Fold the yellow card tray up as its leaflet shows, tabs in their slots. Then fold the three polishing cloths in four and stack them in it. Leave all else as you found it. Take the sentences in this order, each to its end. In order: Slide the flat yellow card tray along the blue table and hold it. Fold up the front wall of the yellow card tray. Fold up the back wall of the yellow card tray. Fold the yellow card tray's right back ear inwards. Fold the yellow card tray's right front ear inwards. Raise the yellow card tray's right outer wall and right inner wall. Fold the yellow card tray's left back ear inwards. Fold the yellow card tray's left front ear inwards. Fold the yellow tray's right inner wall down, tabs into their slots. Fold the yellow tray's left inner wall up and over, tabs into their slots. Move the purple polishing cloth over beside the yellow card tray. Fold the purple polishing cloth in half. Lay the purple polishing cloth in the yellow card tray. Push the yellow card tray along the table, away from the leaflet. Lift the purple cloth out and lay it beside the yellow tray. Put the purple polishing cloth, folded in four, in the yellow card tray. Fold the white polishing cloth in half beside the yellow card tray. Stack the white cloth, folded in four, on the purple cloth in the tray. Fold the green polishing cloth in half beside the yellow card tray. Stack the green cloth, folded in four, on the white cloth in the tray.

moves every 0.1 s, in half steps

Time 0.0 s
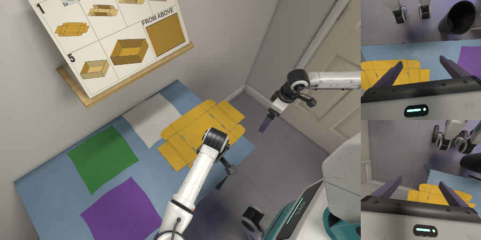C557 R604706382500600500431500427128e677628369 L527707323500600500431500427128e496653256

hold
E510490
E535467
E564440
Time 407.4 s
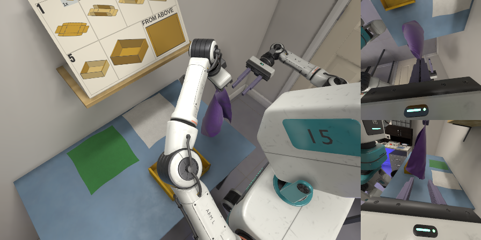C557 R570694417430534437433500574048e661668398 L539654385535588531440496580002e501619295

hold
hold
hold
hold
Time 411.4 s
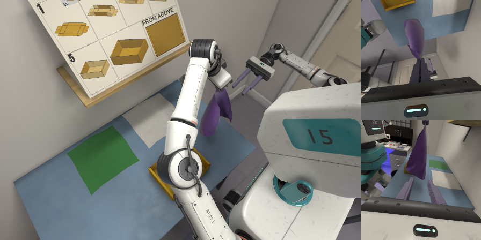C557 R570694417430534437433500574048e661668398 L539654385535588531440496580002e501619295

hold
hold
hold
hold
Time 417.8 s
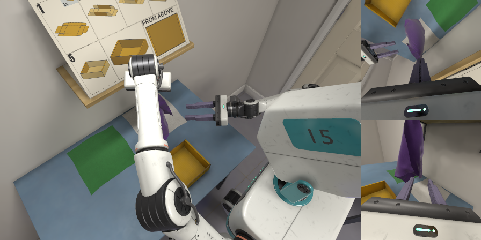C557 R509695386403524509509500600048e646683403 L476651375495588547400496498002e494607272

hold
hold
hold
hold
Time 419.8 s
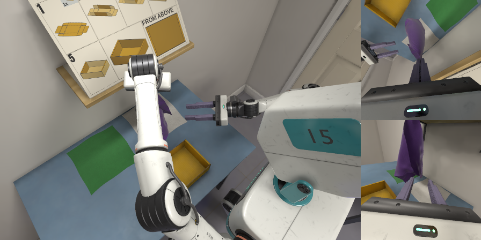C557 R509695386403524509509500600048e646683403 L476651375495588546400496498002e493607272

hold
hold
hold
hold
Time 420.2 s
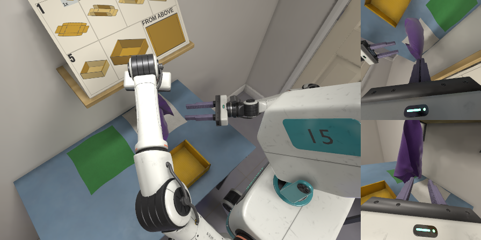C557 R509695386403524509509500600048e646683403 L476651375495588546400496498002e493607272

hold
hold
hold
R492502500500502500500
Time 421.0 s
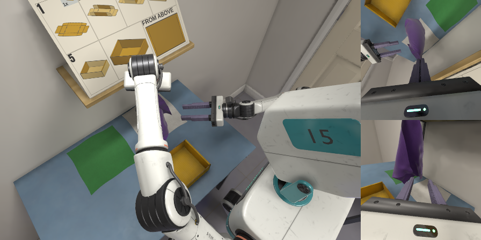C557 R504696387404525511511500599048e640689403 L476651375495588546400496498002e494607272

R463510503500504500497
R462510502500504500500
R463510503500506500500
R466508503
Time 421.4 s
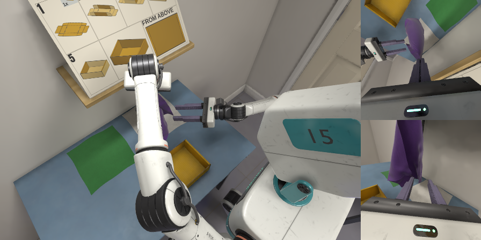C557 R496698388404525514514500599046e630695403 L476651375495588546400496498002e494607272

R469508503501504501500
R476506502
R483504500499502501500
R492502500
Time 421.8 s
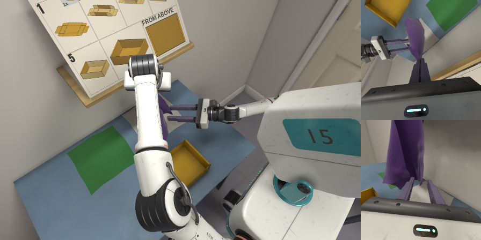C557 R490700388404524516516500599045e624698402 L476651375495588546400496498002e494607272

hold
hold
R501500501500500500492
hold
R500500500
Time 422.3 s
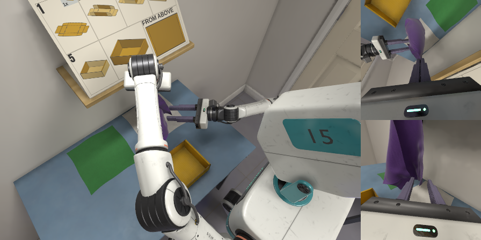C557 R490700388404524516517500599045e624698402 L476651375495588546400496498002e494607272

hold
hold
R500500500501500499492
hold
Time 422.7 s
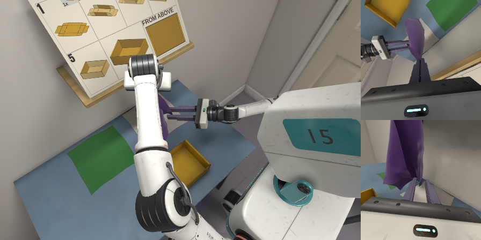C557 R490700388404524516517500599029e624698402 L476651375495588546400496498002e494607272

R500500500500500500492
hold
R500500500500500500492
hold
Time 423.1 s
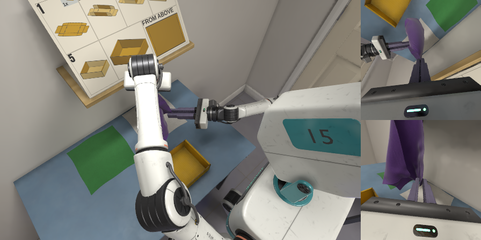C557 R490700388404524516517500599013e624698402 L476651375495588546400496498002e494607272

R500500500500500500494
hold
R500500500500500500497
hold
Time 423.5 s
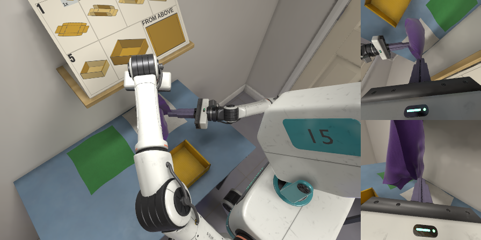C557 R490700388404524516517500599002e624698402 L476651375495588546400496498002e494607272

hold
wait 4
R507496504500498497500 L504500504
R516494512501498496500 L510500507503502500500
R526492519501496493500 L517502511504506499500
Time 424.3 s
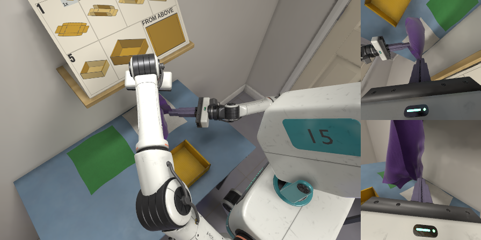C557 R491699389405526515516499599002e626696403 L477651376496588547400496498002e494607272

R532492522504492490500 L519500512506508497500
R536490526504490487500 L524502515506510497500
R540490528504490487500 L527502515507510496500
R541488526504490487500 L527504515507510496500
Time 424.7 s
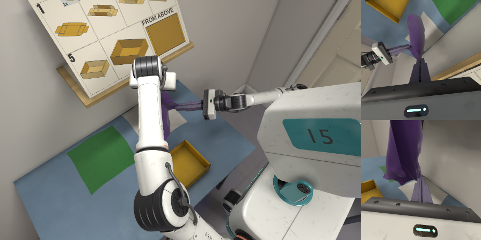C557 R499697395406533510509495599002e635685405 L482651379501586551400498505002e492608272

R541488526503490486500 L526504514507510496500
R539488526503492486500 L527504512507510498500
R539488523504492487500 L527504512507510498500
R540490522505490486500 L526502511507510496500
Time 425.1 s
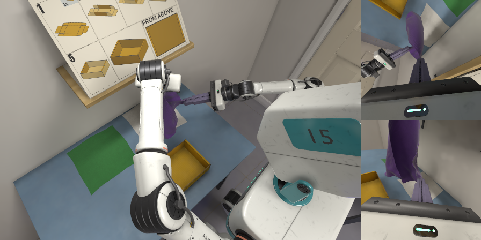C557 R508694400410542505502492600002e643675405 L488652382506583555401499513002e491609271

R539490523504490487500 L527504509507510496500
R539492521503490486500 L526506508506510497500
R539490518503490486500 L526508508506510497500
R537490516504490487500 L526508508507510496500
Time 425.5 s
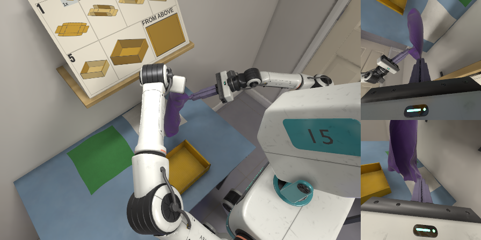C557 R517692405414551500494490599002e649670404 L494653384513580558402501520002e489610270

R537490516504490487500 L527508507507512496500
R536490515504490484500 L526506505506512497500
R537490513504492484500 L526508505506510497500
R536490512504492487500 L526510502507510496500
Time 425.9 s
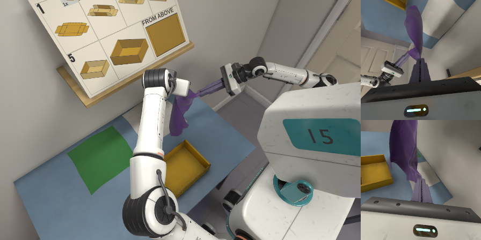C557 R525690408420560496486488598002e651668403 L500655385520577561404502528002e487612270

R536492512504490487500 L524508501508510497500
R536492509504490487500 L524508501508510497500
R536492509504490487500 L525510500506510497500
R534492508504490487500 L524510498506512497500
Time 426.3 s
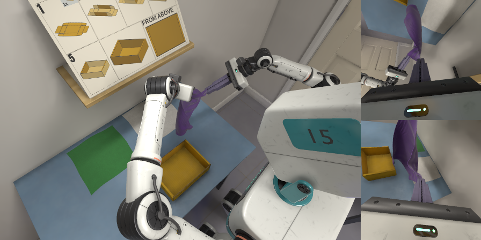C557 R533688411427567492477486596002e653666403 L505657386526573563406503535002e484614268

R534492508504492484500 L524510498506512497500
R534492505504492484500 L525510497507510496500
R533492504504490487500 L524512495507510496500
R533494501504490487500 L524512495507510496500
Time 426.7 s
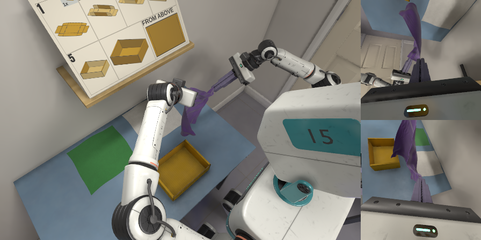C557 R541686412435575490469486594002e652665403 L511660385533569564410503543002e481617267

R531494502503490486500 L525510494506510497500
R533494501504490484500 L524512492506510497500
R533494501505492486500 L522512491506512497500
R532492498504492487500 L524514490507512496500
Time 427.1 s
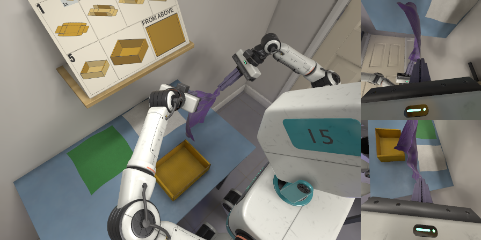C557 R548685412444582488461487591002e651663403 L516662383540565564414503550002e478621266

R531494497503490486500 L524514490507510496500
R531494497503490486500 L522514488506510497500
R532496495504490487500 L522514488507510498500
R530494492504490487500 L524514487508510497500
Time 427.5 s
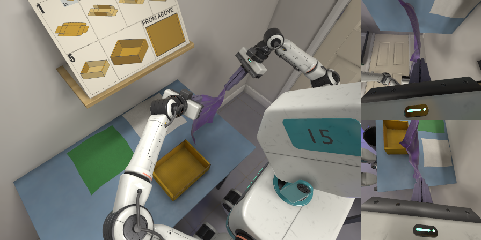C557 R555683411453587486454489588002e650662404 L521665381546561565418502557002e475624264

R531494491504492484500e493484502 L524514484507512496500
R530496490504492484500 L521516484506512497500
R530496490504490487500 L521516484506510497500
R530496490504490487500 L522516483506510497500
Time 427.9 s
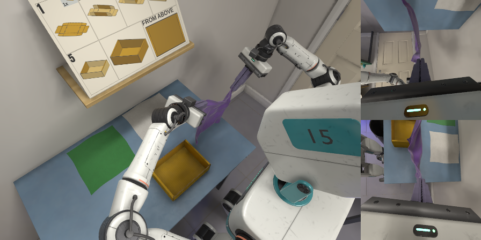C557 R562682409463592486447491584002e649659404 L526669378552557564422501563002e471629262

R528494488504490487500 L522518480506510497500
R528494485503490486500 L522518480507510496500
R528496485503490486500 L522518480507512496500
R527496484504490487500 L521516478506512497500
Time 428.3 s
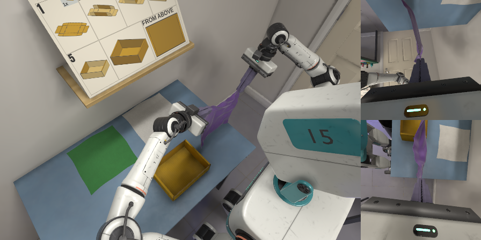C557 R568681406474595486440495580002e647658404 L531673373559552562428499569002e468635260

R527496481504492487500 L521518478506510497500
R525496483504492487500 L521518478506510497500
R521498484504492487500 L518516478506510497500
R515498487501494490500 L512512484504506499500
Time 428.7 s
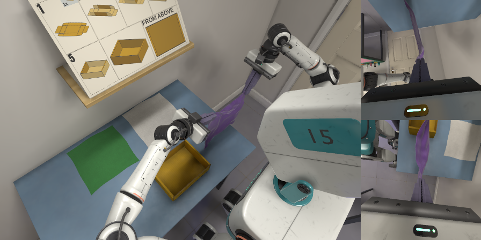C557 R573680402483598488435498576002e646657405 L535676368564548560433498574002e466641258

R513498490500496494500 L510510490503504500500
R507500496500498497500 L506506494
hold
hold
